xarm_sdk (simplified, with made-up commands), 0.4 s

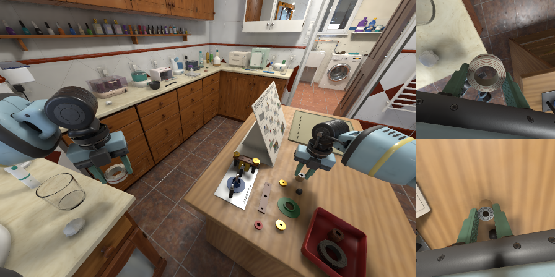R 625 -308 34, 0 1 -100, -35 -93 -1, 26. L 430 317 161, 0 -1 -100, 63 -77 1, 56. Base. Head 9 37. Camera 212 13 489, 79 12 -60, 15 -99 0
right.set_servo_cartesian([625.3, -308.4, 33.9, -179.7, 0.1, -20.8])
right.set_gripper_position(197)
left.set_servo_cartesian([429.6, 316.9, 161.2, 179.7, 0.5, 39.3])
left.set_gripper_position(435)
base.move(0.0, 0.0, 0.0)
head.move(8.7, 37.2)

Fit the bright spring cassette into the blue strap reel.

right.set_servo_cartesian([621.4, -297.2, 64.3, -179.6, 0.0, -20.8])
right.set_gripper_position(128)
left.set_servo_cartesian([429.6, 316.7, 161.0, 179.7, 0.5, 39.3])
left.set_gripper_position(375)
base.move(-0.1, -0.2, 0.0)
